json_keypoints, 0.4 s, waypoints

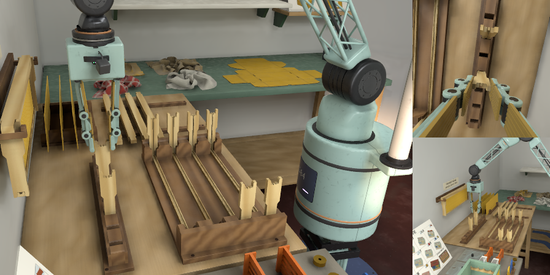R 784 161 181, 0 0 -100, 99 10 0, 34. Base. Camera 743 1097 621, -21 -88 -42, -98 21 4
{"arm": {"points": [783.1, 160.7, 301.4, 756.7, 157.9, 181.3, 810.3, 163.3, 181.5]}, "base": [0.0, 0.0, 0.000]}

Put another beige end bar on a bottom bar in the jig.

{"arm": {"points": [746.3, 192.4, 346.1, 736.3, 191.3, 226.1, 756.2, 193.3, 226.1]}}
